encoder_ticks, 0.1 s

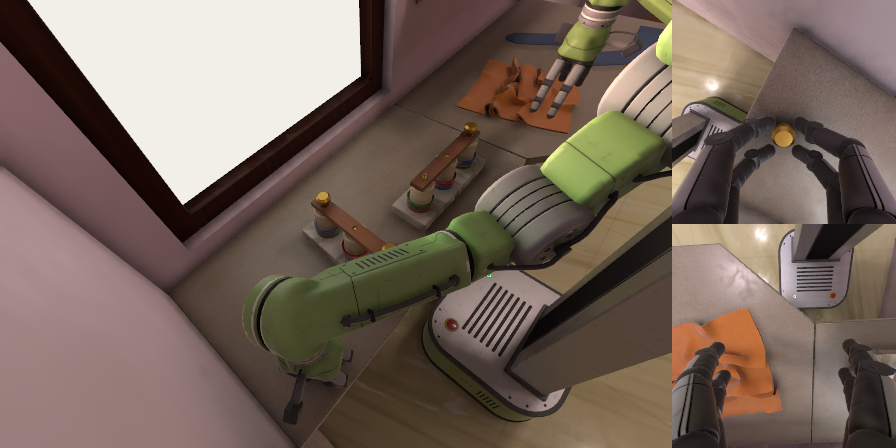R joints 2 -65 56 122 121 147 29, 232 -201 138, 0 0 -100, 0 100 0, 126, tips 18 -74 147, 18 74 147, -18 74 147, -18 -74 147. L joints 66 -10 47 62 138 121 -77, 249 570 27, 0 0 -100, 86 51 0, 19, tips 19 17 146, 18 -17 147, -18 -18 147, -18 18 147. Torso joints 764. Base. Camera 111 602 603, 45 -37 -81, -72 -69 -9
2069,1308,2682,3431,3421,3721,2376,126,18,-74,147,18,74,147,-18,74,147,-18,-74,147,2794,1936,2577,2748,3622,3430,1172,19,19,17,146,18,-17,147,-18,-18,147,-18,18,147,764,0,0,2048

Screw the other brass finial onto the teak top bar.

2068,1308,2682,3431,3421,3721,2376,126,18,-74,147,18,74,147,-18,74,147,-18,-74,147,2795,1937,2568,2750,3630,3416,1179,9,19,13,146,18,-13,147,-18,-13,147,-18,12,147,764,0,0,2048
